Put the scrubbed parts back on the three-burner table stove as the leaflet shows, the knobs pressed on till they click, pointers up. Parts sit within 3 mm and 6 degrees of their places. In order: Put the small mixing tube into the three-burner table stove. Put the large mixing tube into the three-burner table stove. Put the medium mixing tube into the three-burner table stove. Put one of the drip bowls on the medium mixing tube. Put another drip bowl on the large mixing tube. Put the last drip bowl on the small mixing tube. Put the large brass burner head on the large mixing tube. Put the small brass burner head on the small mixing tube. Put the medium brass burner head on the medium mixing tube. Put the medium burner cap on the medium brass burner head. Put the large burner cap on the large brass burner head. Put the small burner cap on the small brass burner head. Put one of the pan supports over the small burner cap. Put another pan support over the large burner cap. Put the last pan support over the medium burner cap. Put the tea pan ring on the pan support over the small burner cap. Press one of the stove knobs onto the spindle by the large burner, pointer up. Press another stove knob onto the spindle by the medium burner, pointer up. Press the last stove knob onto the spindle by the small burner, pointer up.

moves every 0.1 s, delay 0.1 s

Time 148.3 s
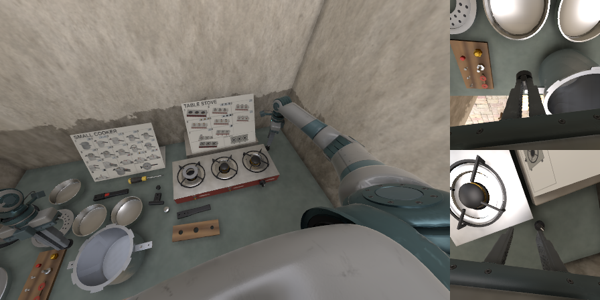C552 R571679411494600502536501593050e608607330 L346674271512595472591501542011e339572214

R517543527511538515500 L539503569517503507500
R513548519509528510500 L547503563517503507500
R508545512507518506500 L554504556517503506500e506512527
R504531506 L561504546517502506500
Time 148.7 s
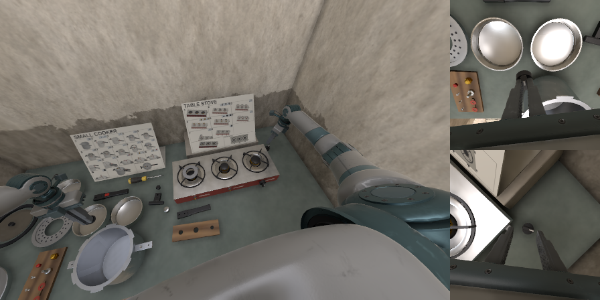C552 R576691419482597515568501573050e606613326 L357675292504599488592501539011e341577223

L566503538517502506500
L571503529517502506500
R500501498 L574502521517503505500
L575503515517503505500
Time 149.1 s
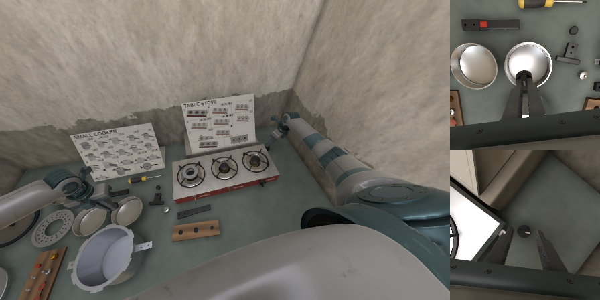C552 R576698420481597518572500570050e605615325 L378677305496600506593501538011e343582229

L576502512517503505500
L576502511517502505500e521536527
L576502510517502505500e526540531
L576501510517502505500e531544533
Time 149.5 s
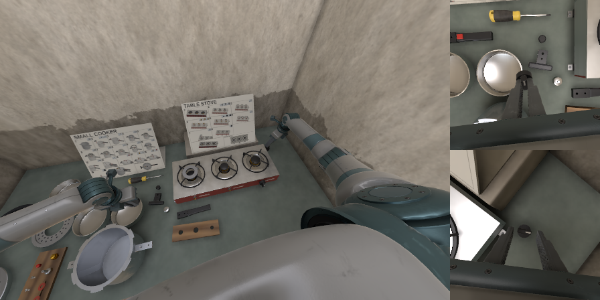C552 R576698420482597519571500570050e605615325 L401678309491597524594501535011e349593237

L576501509517503505500e538548534
L577501509517503505500e544551535
L576501509517502505500e551552535
L577500509517502505500e557553534
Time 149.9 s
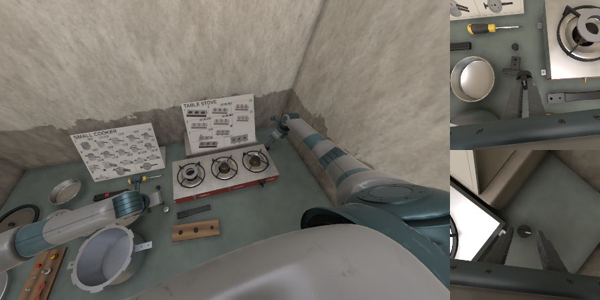C552 R576698420482597519571500570050e605615325 L424678313486590540595500532011e361608248

L576500509517502505500e562551532
L576501508517502505500e566549530
L576502508518502505500e569545527
L576505508518503505500e572542523
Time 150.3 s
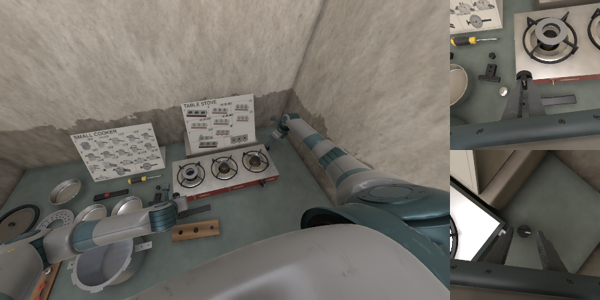C552 R576698420482597519571500570050e604615325 L445679316482582554595500530011e375621255

L576506508517503505500e573538520
L576508507517503504500e574534516
L576508507516503504500e575529514
L575509506515502503500e575524511
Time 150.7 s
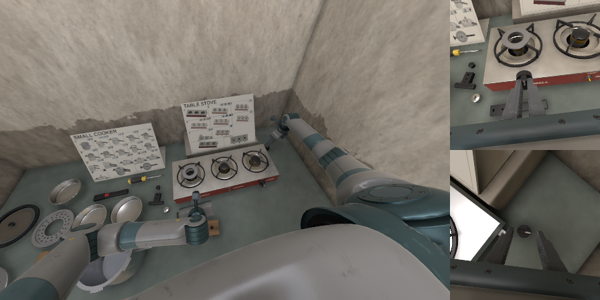C552 R576698420482597519571500570050e604615325 L471682319479568570596501528011e404636263

L575510506513502503500e576520509
L575511505510502502500e575516506
L573512505508502502500e573513504
L563515504e563509501
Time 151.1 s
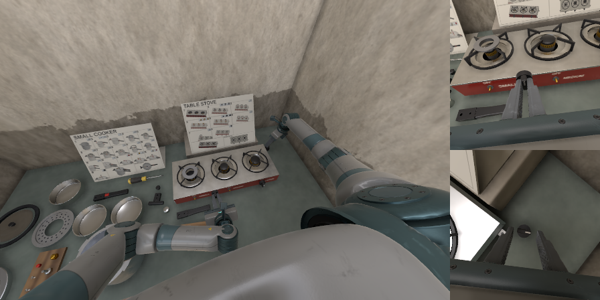C552 R576698420482597519571500570050e604615325 L494685322478557579596501526011e427642266

L549516503e550506499
L531513501
hold
hold
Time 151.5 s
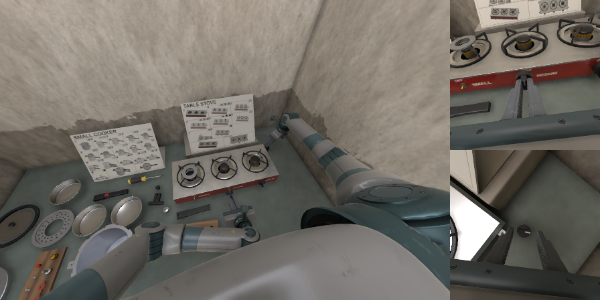C552 R575698420482597519571500570050e604615325 L509690323478554581597501526011e440643265

hold
hold
hold
hold
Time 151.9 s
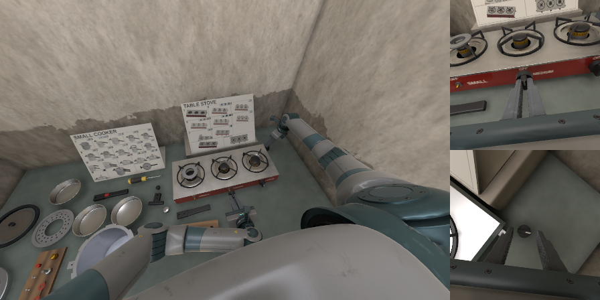C552 R575698420482597519571500570050e604615325 L510691323479555581597500525011e440643265

hold
L498499499
R499497498
L497499498
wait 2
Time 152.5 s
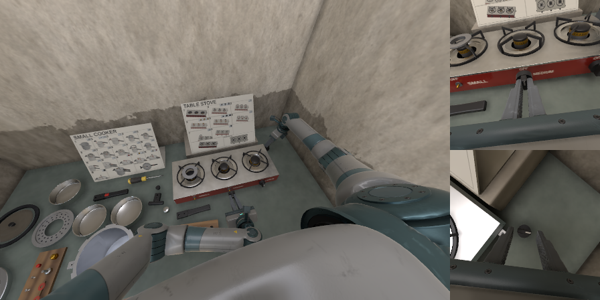C552 R575698420482597519571500570050e604615325 L510691323479555581597500525011e440643265

hold
L500499499
hold
L500505500
L499517502
L498526506
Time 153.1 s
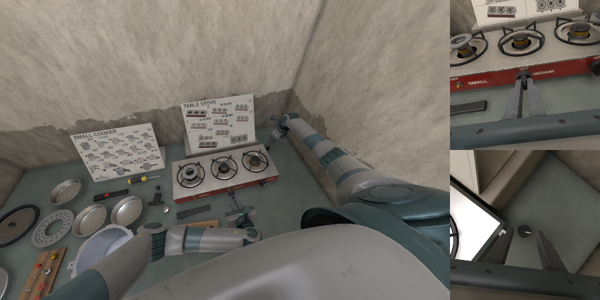C552 R575698420482597519571500570050e604615325 L510691323479555581597500525011e440644265

L497528513501500499500e503500500
L496523517
L495513518
L495506517
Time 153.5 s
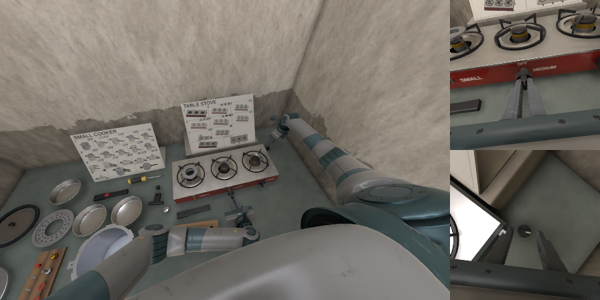C552 R575698420482597519571500570050e604615325 L509700328478554581597500526011e441644265

L496501515
L495499515
L496499515
L496499514
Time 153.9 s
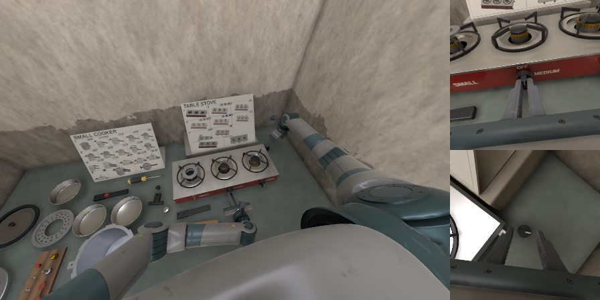C552 R575698420482597519571500570050e604615325 L508701332479555581597500525011e440643266

hold
L497499510
L498499505e501497505
L499499501
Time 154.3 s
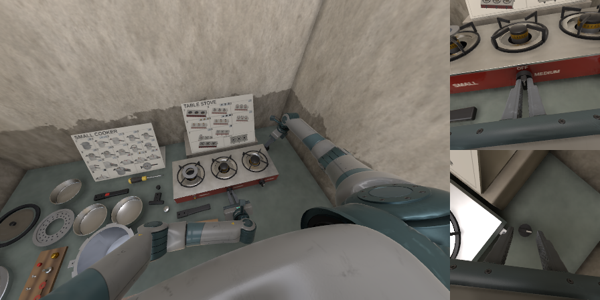C551 R575697421482596519571500570050e603615327 L507701334479555581597500525011e440643268

L500499496
L501499494
hold
hold
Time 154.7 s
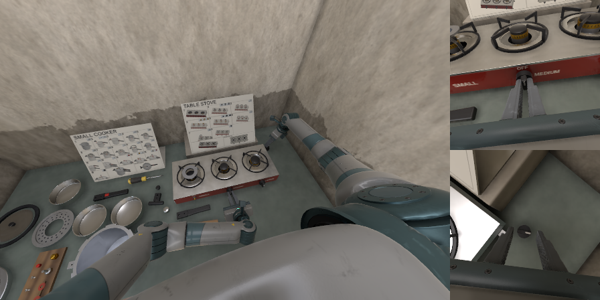C552 R575698420482597519571500570050e604615325 L508701332479555581597500525011e440643266

hold
R499512498 L501499495501500500515
R499527498
R498536498
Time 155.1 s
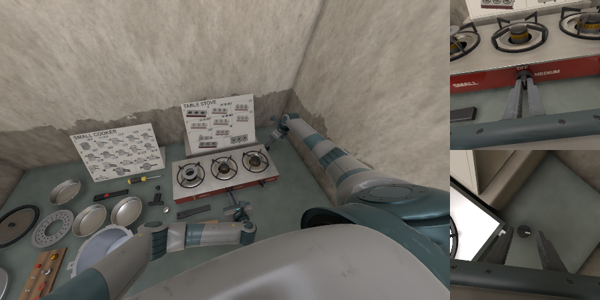C552 R575700420482597519571500570050e602616325 L508701331479555581597500525026e440643266

R499534498500500499500 L500499497
R499524499 L501498492500500500500
R499514499 L503497484
L505491476
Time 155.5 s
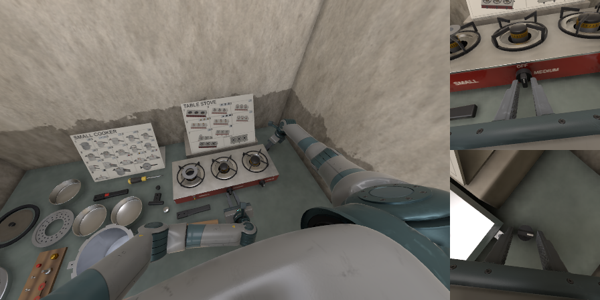C552 R575710420482597518571500570050e597618327 L508701330479554581597500525026e441644265

R500501498500500500460 L506484473500500500540e502503495
R500499498500500500460 L503472478499500500540e498500501
R500499499500500500464 L496462485498500500540e491496508
L481456487494500499531e476493510
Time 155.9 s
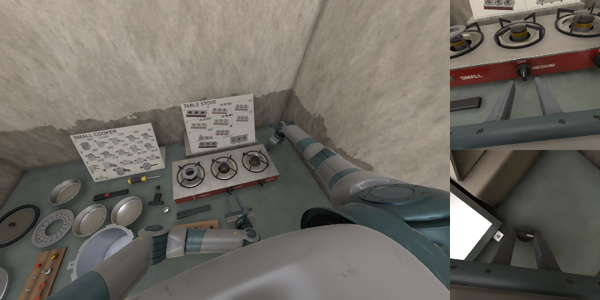C552 R575711420482597518571500570035e596619327 L510695323479555581597500525067e440644264

L464455485490500498500e460491509
R499498498 L448463480485499496500e445490504
R499495498 L437473476482499496500e435490497
R499483498 L431481473481499495500e429488491
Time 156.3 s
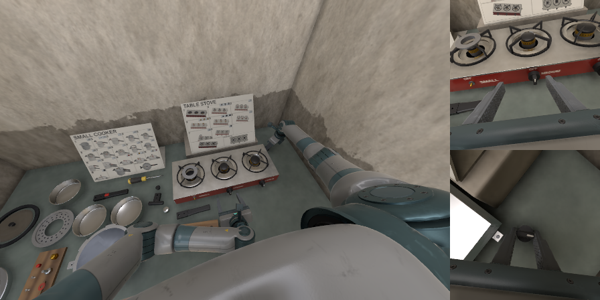C552 R575711420482597518571500570035e596619327 L499683318481565574597500525089e425641265

R499468498 L429485471480500495500e427486486
R498451496501498500500 L428486470480500495500e426482483
R496439492500495500500 L427486470480500495500e426477481
R492434483500491500500 L427486470479500495500e426473478
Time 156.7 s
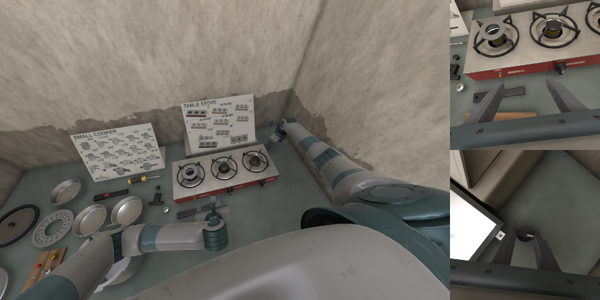C552 R575704420482597519571499570035e601617325 L481678310485578560597499525089e408638262

R487435472499487501500 L427486470479500495500e427467476
R481442460499484501500 L427485469479499495500e428463473
R477450450499482501500 L428485469479499495500e429458470
R473462442499481500500 L428484469479499495500e431453468
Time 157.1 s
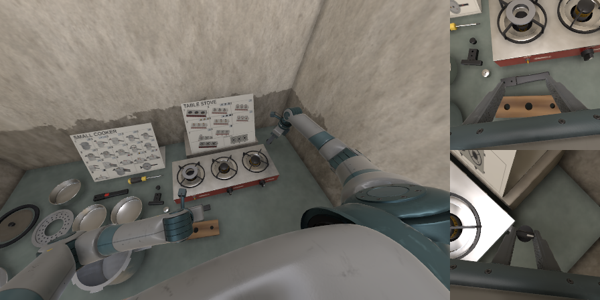C552 R571682412480597516561499579035e616611320 L456674300491592539597499525089e379626252

R470473436499480500500 L428485469479500495500e433448465
R468484432499480501500 L428485469479500495500e437444462
R467492430499480501500 L428486469480500495500e443443458
R467496430499480501500 L428488469482500495500e450443454
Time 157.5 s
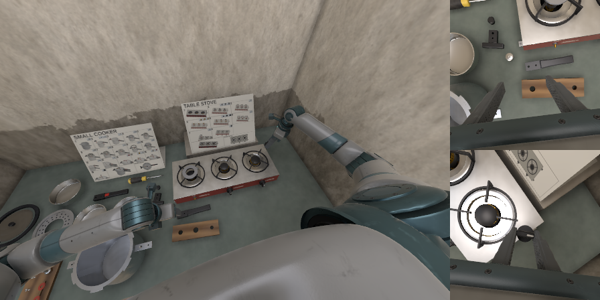C552 R563674393478597512544499590035e626609312 L434670291496598517597500525089e359610240

R467498430499480501500 L429492470485499496500
R466499430499480501500 L437498475489499497500
R466500430499480500500 L449503480
R467502430499480500500 L467504487
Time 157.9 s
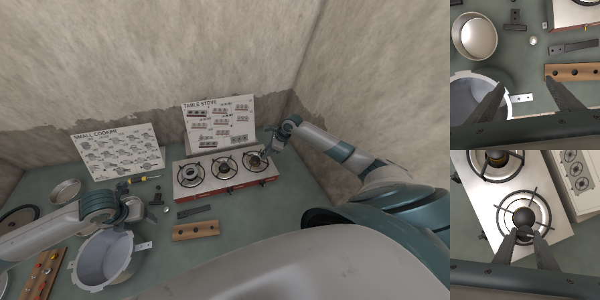C552 R553673372475597507524499597035e631608307 L413668282500600502597499525089e347595225

R468504430499480500500 L482503493
R469510432499481501500
R469516433499481501500
R470523435499481501500
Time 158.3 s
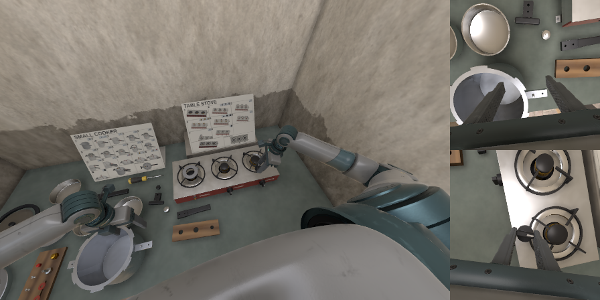C552 R543675351475597502503499600035e631610303 L407669280501600500597499526089e346593221

R471529437499481500500
R472533439499481500500
R473538441499481500500
R477544447500483500500
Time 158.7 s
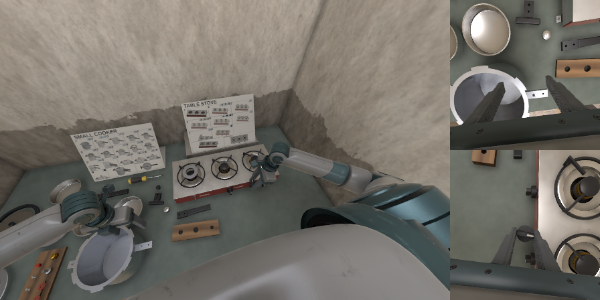C552 R534685332475597495483500598035e628618298 L406669280500600500597500526089e346593221

R481551455500486500500
R487555468500491500500
R492554480500494501500
R497544490
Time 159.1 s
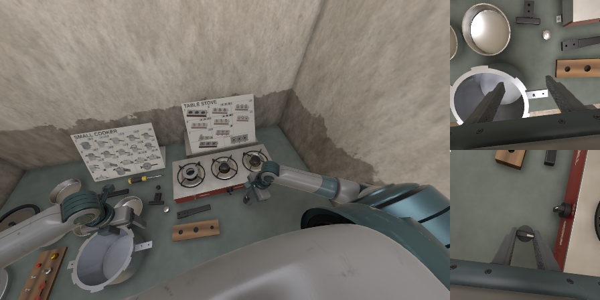C552 R529700319476597491469501595035e623626293 L406669280500600500597500526089e346593221

R499532495
R500518498
R500509499501500500515
hold
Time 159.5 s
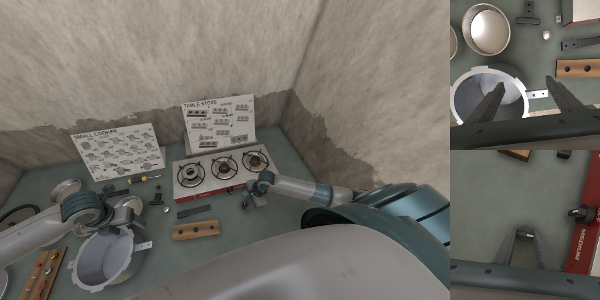C552 R528711317475597491467500594038e621628291 L406669280500600500597500526089e346593221

hold
hold
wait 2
R501498499
R501494499
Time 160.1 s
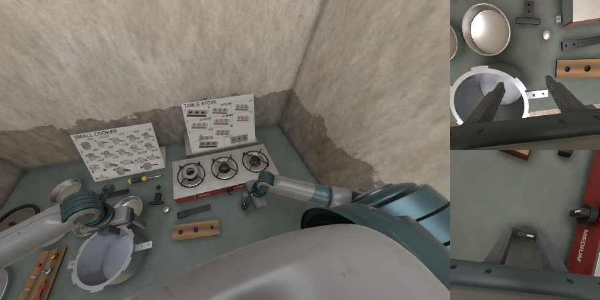C552 R528711317476597492467500594050e621628291 L406669280500600500597500526089e346593221

R501488499
R500480500
R499473500500499500500
R497474500499492501500
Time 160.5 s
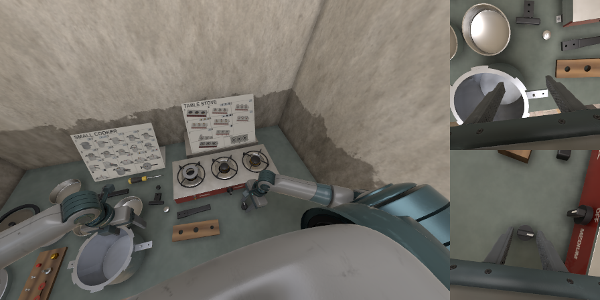C552 R528706317476597492467500594050e622627292 L406669280500600500597500526089e346593221

R497480500499482501500
R498487499498471502500
R499492498498462503500e491492528
R500495497497458503500
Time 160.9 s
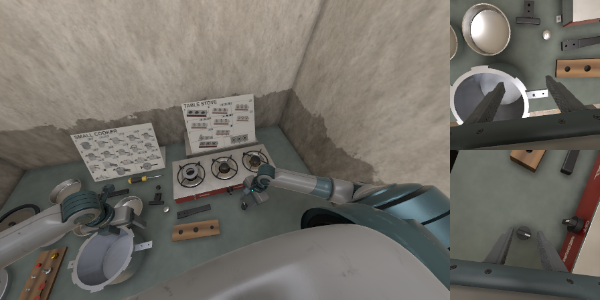C552 R527701317477596486449500586050e622625297 L406669280500600500597500526089e346593221

R501496496497456503500
R502496496496456503500
R502496496496456503500
R503496497496456502500
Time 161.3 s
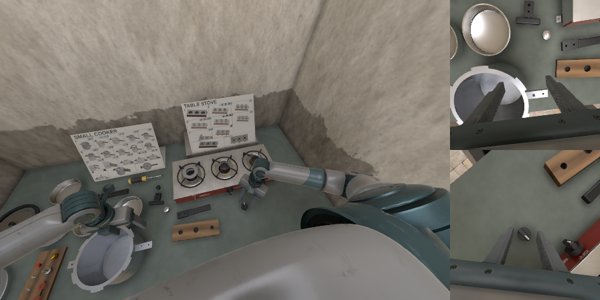C552 R527700316485595472412500548050e617622308 L406669280500600500597500526089e346593221

R503496497496455501500
R504496498496455501500
R504496499495455500478
R502493500496462500500
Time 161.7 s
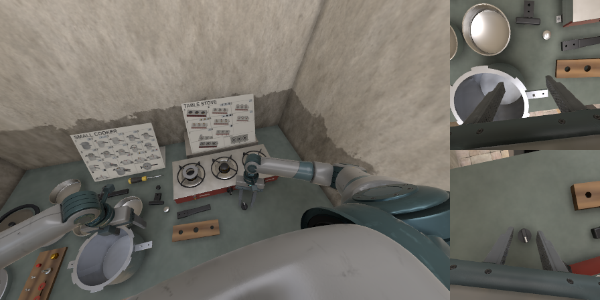C552 R528699315500593464400500502046e609621316 L407669280500600500597500526089e346593221

R500491502497470500500
R499492501498481500500
R500494500
hold
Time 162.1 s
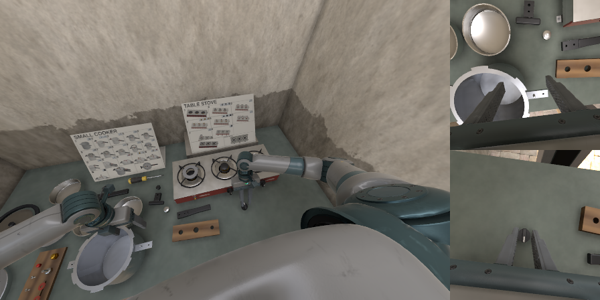C552 R528697316510592462403500475028e603621321 L407669280500600500597500526089e346593221

hold
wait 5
R501500499
R501501500 L502499500
hold
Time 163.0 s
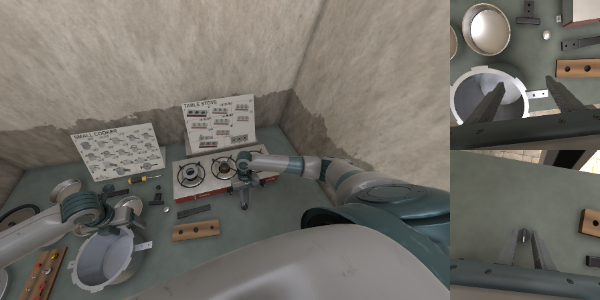C552 R528697316510592462403500474028e603621321 L407669280500600500597500526089e346593221

hold
R501500499
L501499499
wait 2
R501511498500499500500
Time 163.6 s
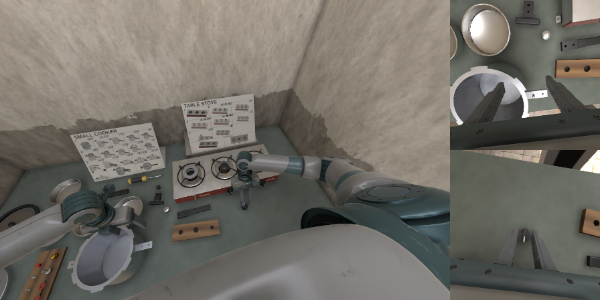C552 R528697316510592462403500474028e603621321 L407669280500600500597500526089e346593221

R500522498500497500500
R500529497
R500527498
R501520499
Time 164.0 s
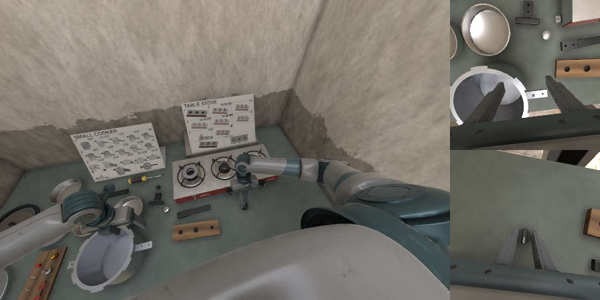C552 R528705315511592462404500472028e601623320 L407669280500600500597500526089e346593221

R500512499501500500500
R501506499
R501502500501500500472
hold
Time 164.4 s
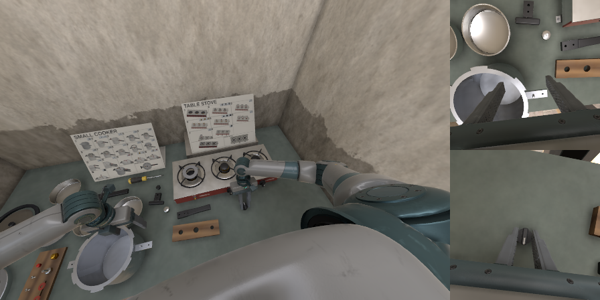C552 R528708315511592462404500472027e600625319 L407669280500600500597500526089e346593221

hold
hold
R500497499
R500486499
R498472499502500501500
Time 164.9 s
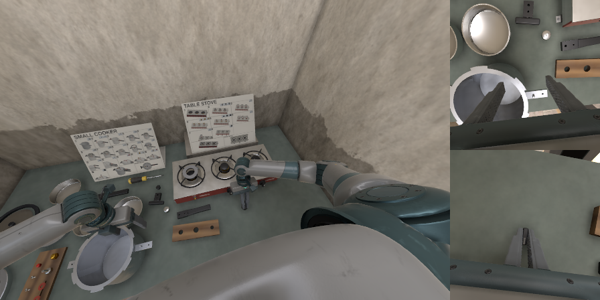C552 R528707315511592463404500472011e601624320 L407669280500600500597500526089e346593221

R489458500510500503500e507493503
R477453499519500505500
R462462498528500507500
R450475497535501509500
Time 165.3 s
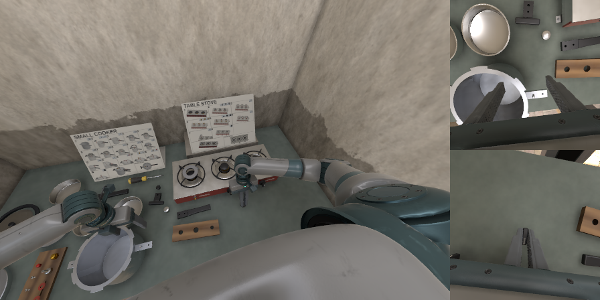C552 R523695316507597478404501472011e602623320 L407669280500600500597500526089e346593221

R441487496539501511500
R435492496541501512500
R433493496542501513500
R433493495543501513500
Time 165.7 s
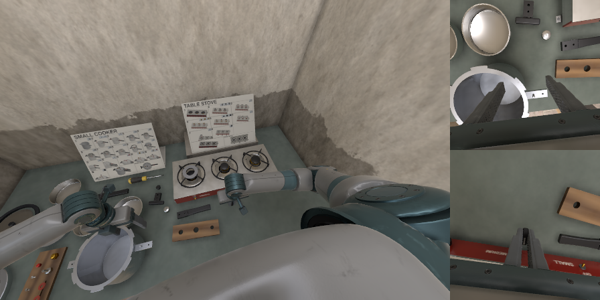C552 R504692315496598520404502473011e590633316 L407669280500600500597500526089e346593221

R434492495543500513500e442539466
R434491494544500513500
R435491493544500512500
R436493492543500512500e443532451
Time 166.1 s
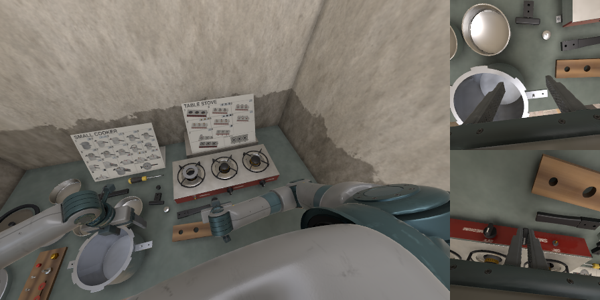C552 R484690314485578561403501475011e572644305 L407669280500600500597500526089e346593222

R440503491541500511500e452530439
R448516491537500510500e458525440
R464527492528499507500
R480531493517498504500
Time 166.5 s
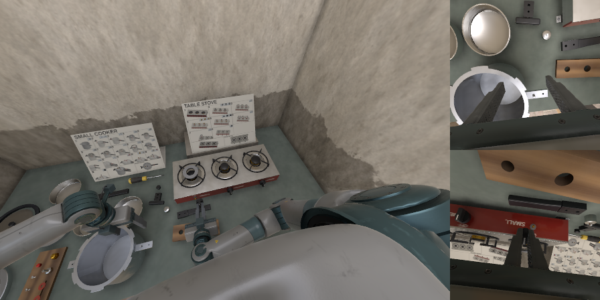C552 R467693312479545587403500476011e558653288 L407669281500600500597500526089e347593222

R492525497
R498516499
hold
hold
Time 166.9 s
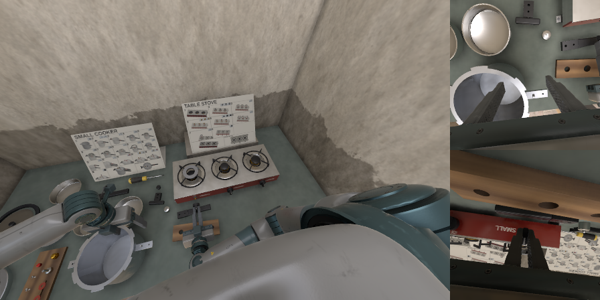C552 R464699311477539589403500475011e555654284 L407669281500600500597500526089e347593222

hold
hold
R499502510
R496504520
R495503525
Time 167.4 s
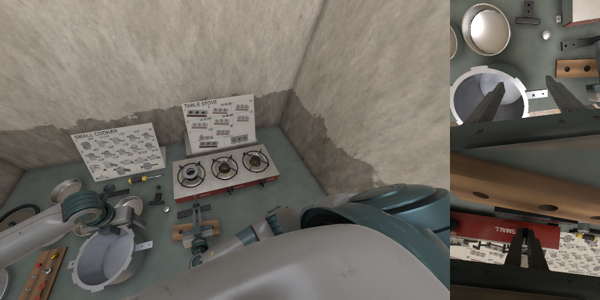C552 R464700312477539589403500475011e555654286 L407669281500600500597499526089e347593222

R495502523
R496500520500500500500
R497500518
R497499518
